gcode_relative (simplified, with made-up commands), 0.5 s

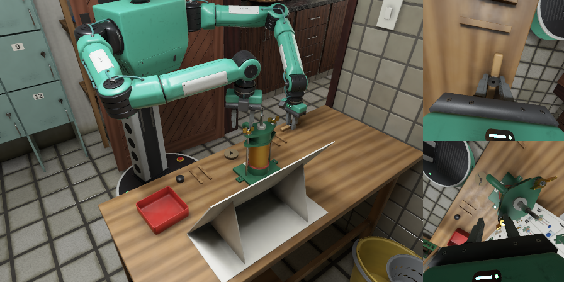R 638 -61 228, -4 2 -100, 80 60 -2, 44. L 607 341 14, 1 0 -100, -97 23 -1, 25. Base. Camera 1153 -724 768, -57 57 -59, 72 69 -3

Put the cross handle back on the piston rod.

T1 G91 G1 X2.9 Y20.3 Z-8.5 A0.1 B-0.1 C1.0 S45.8
T2 G91 G1 X-0.8 Y-2.3 Z1.7 A0.1 B-0.1 C0.0 S14.9
M100 (base) 0.6 -0.8 -0.4
